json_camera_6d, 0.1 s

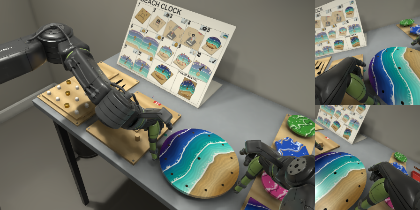R 218 167 608, -37 58 73, 39 -61 69, 86, tips 15 -12 123, 18 105 124, 4 73 118, -13 78 120, -27 90 108. L 15 100 661, 26 79 55, -38 61 -70, 71, tips 16 12 123, 15 -106 124, 7 -43 74, -10 -40 66, -21 -39 60. Base. Camera 571, 6 -73 -68
{"right": {"position": [0.218, 0.167, 0.608], "rotation": [-0.844, -0.537, 0.001, 0.390, -0.612, 0.689], "gripper": 0.086, "thumb": [0.015, -0.012, 0.123], "index": [0.018, 0.105, 0.124], "middle": [0.004, 0.073, 0.118], "ring": [-0.013, 0.078, 0.120], "little": [-0.027, 0.090, 0.108]}, "left": {"position": [0.015, 0.100, 0.661], "rotation": [0.889, 0.032, -0.457, -0.380, 0.609, -0.696], "gripper": 0.071, "thumb": [0.016, 0.012, 0.123], "index": [0.015, -0.106, 0.124], "middle": [0.007, -0.043, 0.074], "ring": [-0.010, -0.040, 0.066], "little": [-0.021, -0.039, 0.060]}, "base": [0.000, 0.000, 0.000]}

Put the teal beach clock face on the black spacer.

{"right": {"position": [0.218, 0.167, 0.608], "rotation": [-0.844, -0.537, 0.001, 0.390, -0.611, 0.689], "gripper": 0.071, "thumb": [0.015, -0.012, 0.123], "index": [0.016, 0.106, 0.124], "middle": [0.006, 0.043, 0.078], "ring": [-0.010, 0.040, 0.070], "little": [-0.021, 0.038, 0.068]}, "left": {"position": [0.015, 0.100, 0.661], "rotation": [0.889, 0.032, -0.457, -0.380, 0.609, -0.696], "gripper": 0.071, "thumb": [0.016, 0.012, 0.123], "index": [0.015, -0.105, 0.124], "middle": [0.007, -0.043, 0.074], "ring": [-0.010, -0.040, 0.065], "little": [-0.021, -0.039, 0.060]}, "base": [0.000, 0.000, 0.000]}
